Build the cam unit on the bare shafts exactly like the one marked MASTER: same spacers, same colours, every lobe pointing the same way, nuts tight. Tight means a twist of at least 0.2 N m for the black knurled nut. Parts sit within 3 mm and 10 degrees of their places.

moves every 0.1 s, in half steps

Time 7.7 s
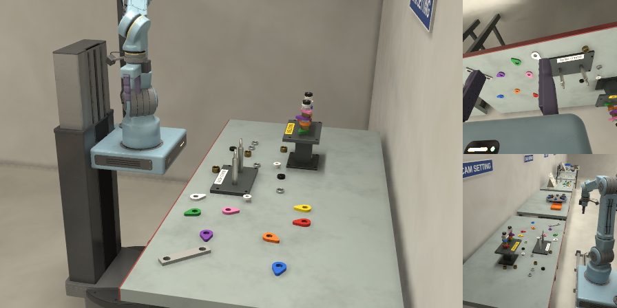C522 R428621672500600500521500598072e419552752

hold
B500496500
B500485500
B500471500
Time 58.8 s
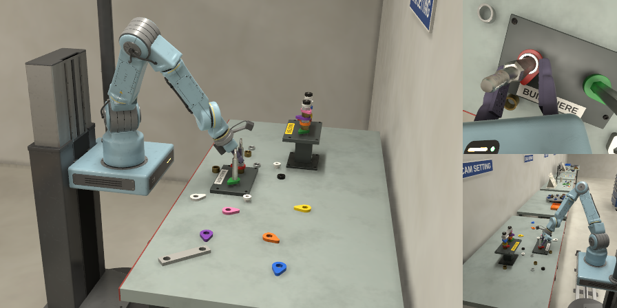C522 R510680686555582518531500405036e433574662

R442440487500496500500
R443440503500488500500
R463450530500484500505
R493466564500480500500
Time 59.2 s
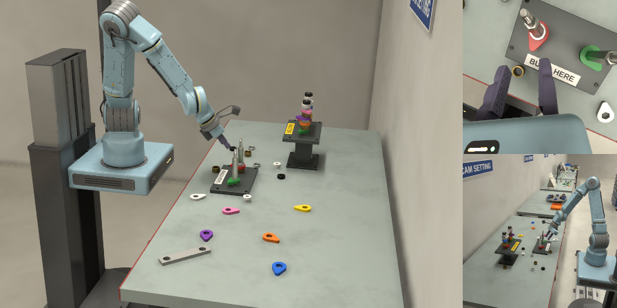C522 R499667687554582521538499407036e418564674

R521486590500478500500
R539500598500476500500
R548510597500474500500
R552518595500474500500
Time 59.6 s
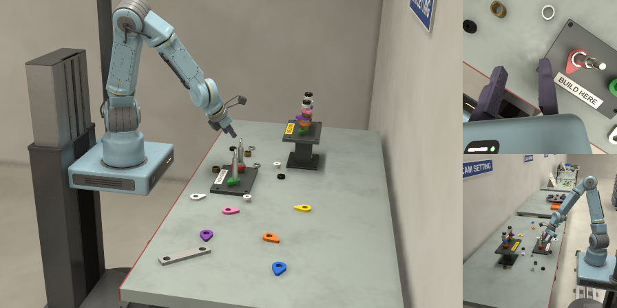C522 R506666708549582531554499416041e429563680

R551526590500476500500
R552532588500476500500
R551540582500476500500
R544548572500478500500
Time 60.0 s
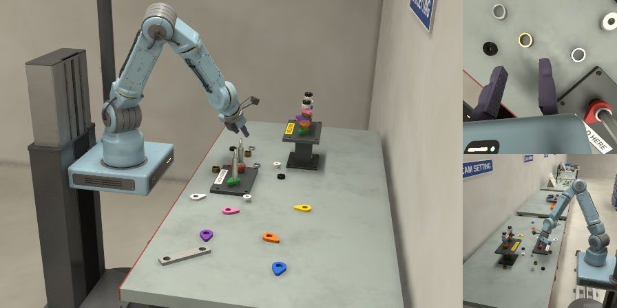C522 R518673727542582539568499427041e449569683

R531548553500484500500
R519540529500490500500
R509526512500494500500
R502512504
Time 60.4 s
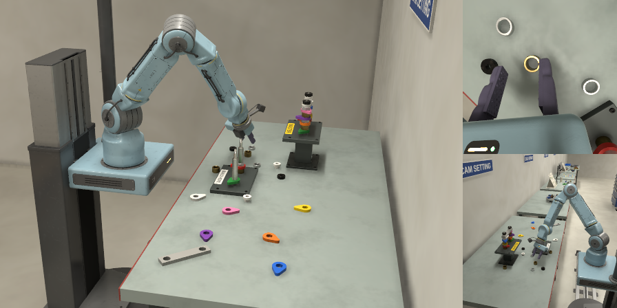C522 R523682734538582542575499433041e461577682

hold
hold
hold
R500516500
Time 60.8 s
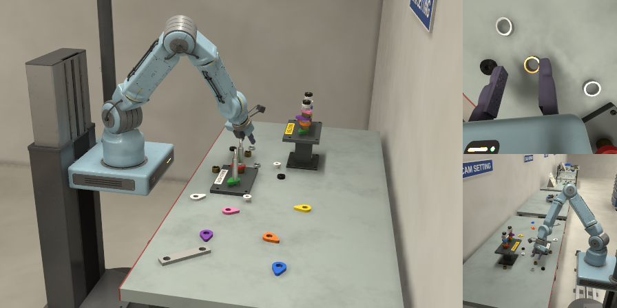C522 R523683735538582542575499434041e462577682

R500534500503498500500
R500540500
R498536499500500500500
R498528503
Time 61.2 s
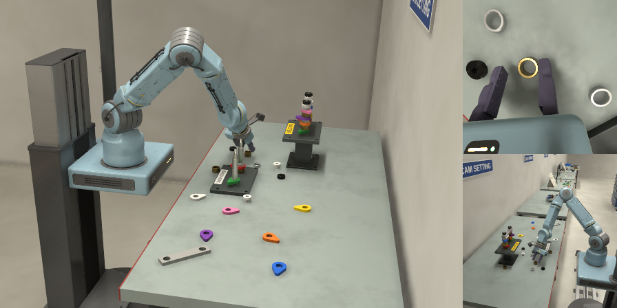C522 R522691735538582543575500434041e467585676

R498520503
R496512502
R497506500500500500477
R499502502
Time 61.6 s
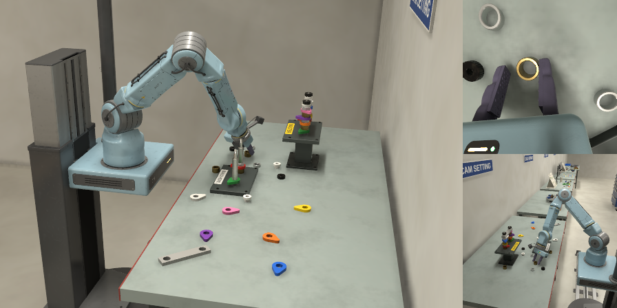C522 R522694735538582543575500434033e469587675

R499500502
R499500502
hold
hold
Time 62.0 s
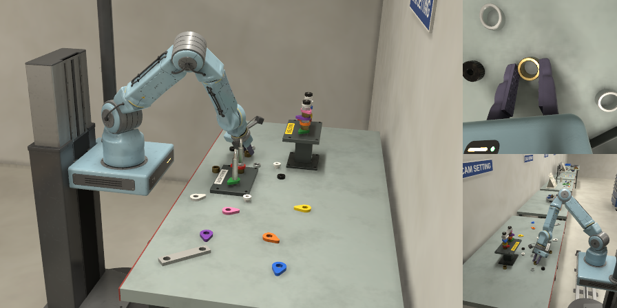C522 R522694735538582543575500434025e469588675

R500474500
R500446497500500500490
R497424488
R496414472e425428534
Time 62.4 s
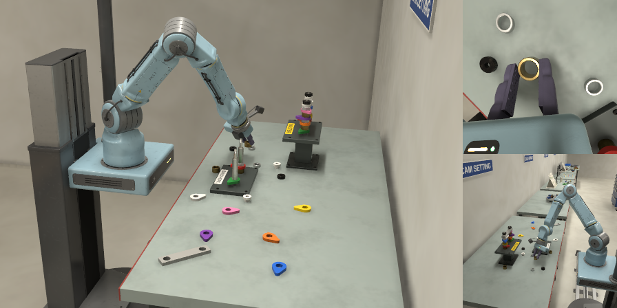C522 R521681733538582543575500434025e462578680

R492416454
R487424436
R487434423
R487442416
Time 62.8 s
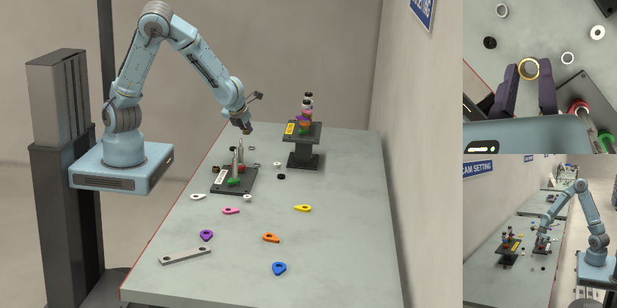C522 R519665719538582543575500434025e444566683

R485450412
R485458409
R483464405e456494482
R483468405e462500477
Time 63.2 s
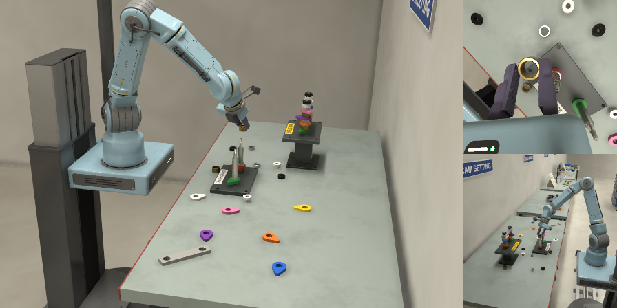C522 R515656699538582543575500434025e432563681

R484474404
R484480401
R484488401
R484496401
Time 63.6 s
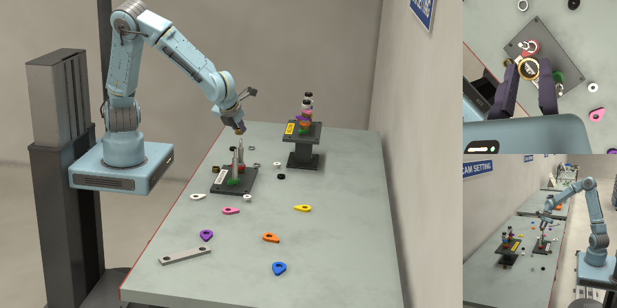C522 R511652677538582543575500434025e426564676

R484508414e488522456
R489520434
R494524461
R497522483
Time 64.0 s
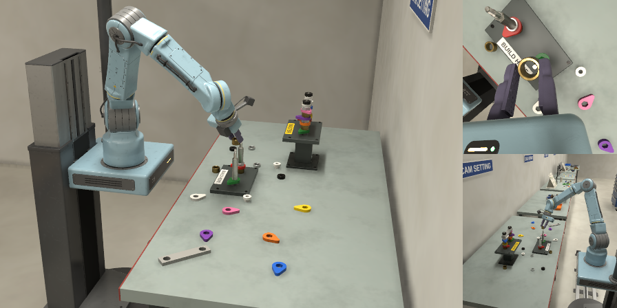C522 R509656665538582543575500434025e425569667

R499514494
hold
hold
hold
R500514503
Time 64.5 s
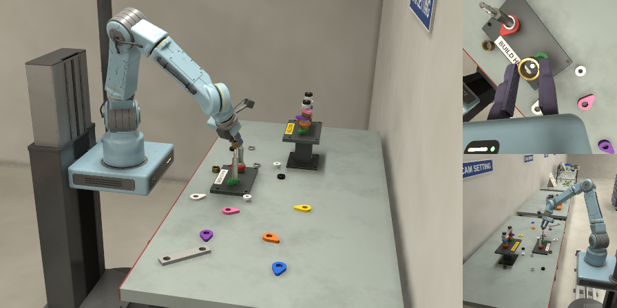C522 R508657664538582543575500434025e425570666

R500530503
R499542502
R497544500
R500536500
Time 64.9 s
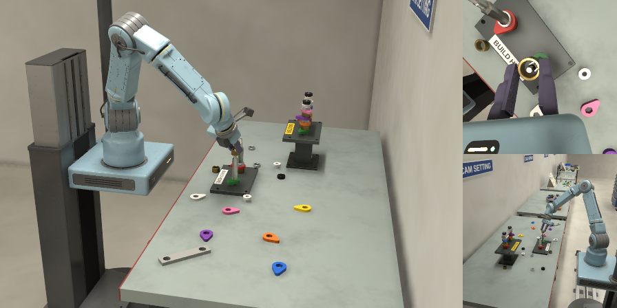C522 R508665665538582543575500434025e427573662

R500526500
R500520500
R500522500
R500530500
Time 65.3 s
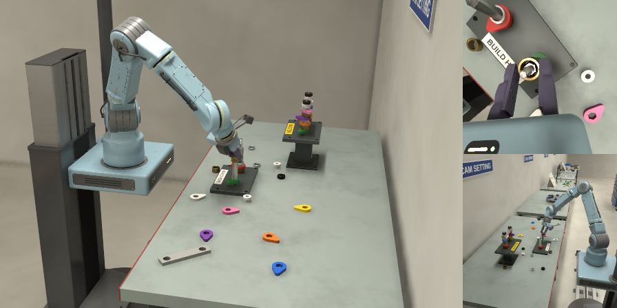C522 R508671665538582543575500434025e429575660

R500538500e509524474
R500550500e511532468
R500558500e517536467
R500544500e514526478
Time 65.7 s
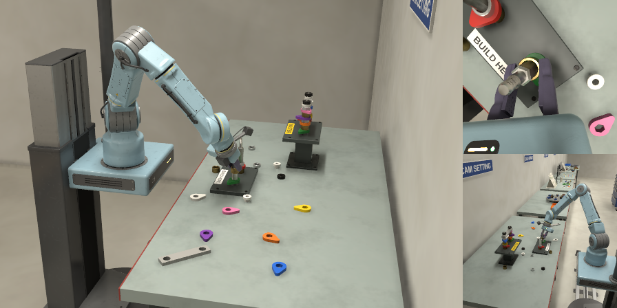C522 R508681665538582543575500434025e432582653

R500524500e508516486
R500512500
R500508500
R500504500
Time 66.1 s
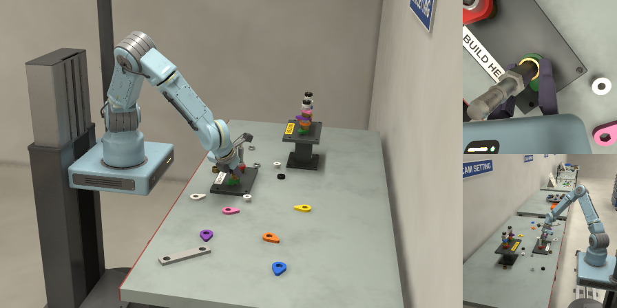C522 R508685665538582543575500434025e433584651

R500502500
hold
hold
R500500500500500500511
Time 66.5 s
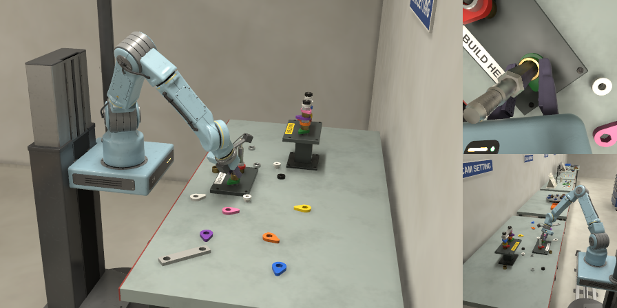C522 R508685665538582543575500434025e433584651

hold
hold
hold
R500498500
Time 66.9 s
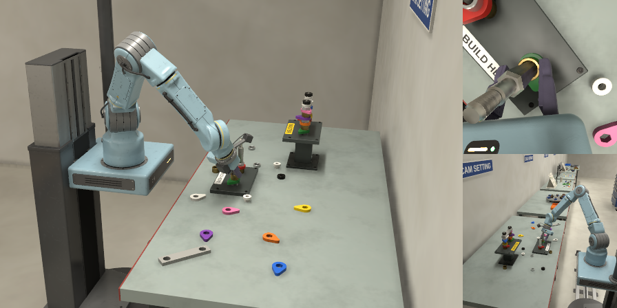C522 R508685665538582543575500434036e433584651

R499482494
R495466486
R483452473
R472448460
